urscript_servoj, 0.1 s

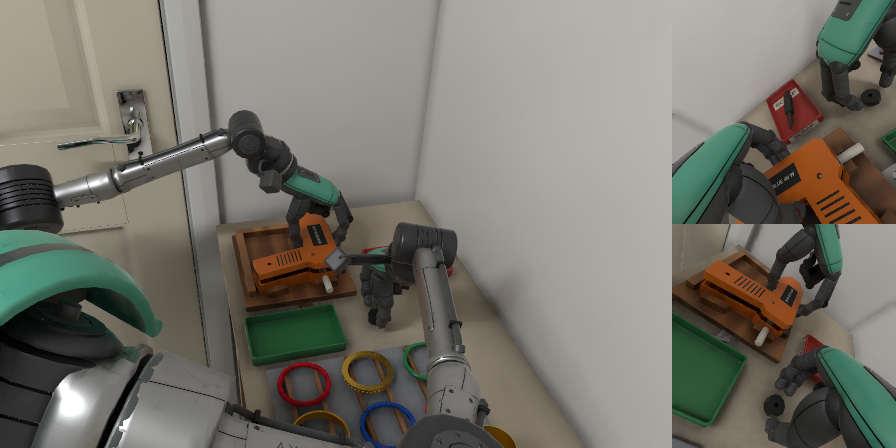R joints 57 62 -57 99 81 -54 -14, 537 -238 27, -2 0 -100, 73 68 -1, 33, tips 15 23 124, 23 70 125, 6 71 125, -10 40 66, -22 39 60. L joints 62 2 -47 69 41 -69 0, 603 -87 53, -2 -2 -100, -71 70 -1, 46, tips 15 -16 124, 23 -77 125, 6 -77 125, -10 -43 56, -22 -42 51. Torso joints 234. Base. Camera -71 -519 659, 70 41 -58, 53 -85 3
servoj([0.9961, 1.0825, -0.9928, 1.7260, 1.4057, -0.9340, -0.2464]) # right
rq_move(168) # right
set_thumb([0.015, 0.023, 0.124]) # right
set_index([0.023, 0.070, 0.125]) # right
set_middle([0.006, 0.071, 0.125]) # right
set_ring([-0.010, 0.040, 0.066]) # right
set_little([-0.022, 0.039, 0.060]) # right
servoj([1.0788, 0.0405, -0.8188, 1.2025, 0.7144, -1.2111, 0.0036]) # left
rq_move(133) # left
set_thumb([0.015, -0.016, 0.124]) # left
set_index([0.023, -0.077, 0.125]) # left
set_middle([0.006, -0.077, 0.125]) # left
set_ring([-0.010, -0.043, 0.056]) # left
set_little([-0.022, -0.042, 0.051]) # left
set_torso([0.234])
set_base([0.000, 0.000, 0.0000])

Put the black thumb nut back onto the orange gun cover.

servoj([0.9816, 1.0753, -0.9981, 1.7139, 1.3979, -0.9153, -0.2555]) # right
rq_move(167) # right
set_thumb([0.015, 0.022, 0.124]) # right
set_index([0.023, 0.071, 0.125]) # right
set_middle([0.006, 0.071, 0.126]) # right
set_ring([-0.010, 0.040, 0.067]) # right
set_little([-0.021, 0.038, 0.059]) # right
servoj([1.0676, 0.0382, -0.8230, 1.1886, 0.7096, -1.1916, -0.0044]) # left
rq_move(173) # left
set_thumb([0.016, -0.048, 0.116]) # left
set_index([0.022, -0.061, 0.123]) # left
set_middle([0.006, -0.061, 0.120]) # left
set_base([0.000, 0.000, -0.0001])
